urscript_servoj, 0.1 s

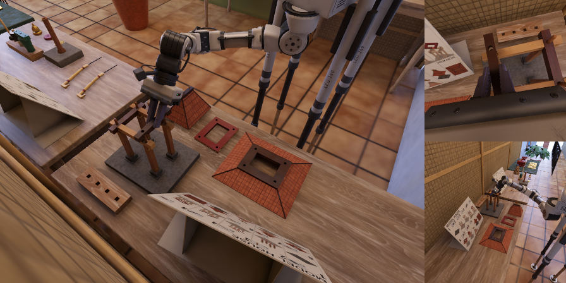R joints 58 79 -64 105 -112 86 26, 841 -57 253, 57 14 -81, 24 -97 0, 17. Torso joints 642. Base. Camera 1051 418 776, -43 -45 -78, -73 69 0
servoj([1.0049, 1.3754, -1.1144, 1.8333, -1.9552, 1.4954, 0.4530])
rq_move(216)
set_torso([0.642])
set_base([0.000, 0.000, 0.0000])

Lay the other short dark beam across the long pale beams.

servoj([1.0085, 1.3673, -1.1219, 1.8376, -1.9624, 1.4894, 0.4527])
rq_move(255)
set_base([0.000, 0.000, -0.0001])
